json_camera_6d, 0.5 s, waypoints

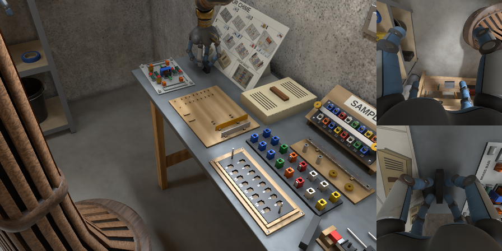R 70 -292 1468, 1 75 66, -95 -19 23, 48, tips 0 -34 179, 33 0 179, 0 34 179, -33 0 179. L -838 -480 1319, 0 75 66, 98 14 -16, 195, tips 0 110 179, 110 0 179, 0 -110 179, -110 0 179. Base. Camera 788, 0 -75 -66
{"right": {"position": [0.070, -0.292, 1.468], "rotation": [-0.301, 0.635, -0.711, -0.953, -0.195, 0.230], "gripper": 0.048, "thumb": [0.000, -0.034, 0.179], "index": [0.033, 0.000, 0.179], "middle": [0.000, 0.034, 0.179], "ring": [-0.033, 0.000, 0.179]}, "left": {"position": [-0.838, -0.480, 1.319], "rotation": [0.210, -0.647, 0.733, 0.978, 0.139, -0.158], "gripper": 0.195, "thumb": [0.000, 0.110, 0.179], "index": [0.110, 0.000, 0.179], "middle": [0.000, -0.110, 0.179], "ring": [-0.110, 0.000, 0.179]}, "base": [0.000, 0.000, 0.000]}

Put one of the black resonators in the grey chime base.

{"right": {"position": [0.070, -0.290, 1.469], "rotation": [-0.302, 0.636, -0.710, -0.953, -0.195, 0.231], "gripper": 0.038, "thumb": [0.000, -0.030, 0.179], "index": [0.028, 0.000, 0.179], "middle": [0.000, 0.029, 0.179], "ring": [-0.028, 0.000, 0.179]}, "left": {"position": [-0.838, -0.480, 1.318], "rotation": [0.210, -0.648, 0.732, 0.978, 0.140, -0.157], "gripper": 0.195, "thumb": [0.000, 0.110, 0.179], "index": [0.110, 0.000, 0.179], "middle": [0.000, -0.110, 0.179], "ring": [-0.110, 0.000, 0.179]}, "base": [0.000, 0.000, 0.000]}
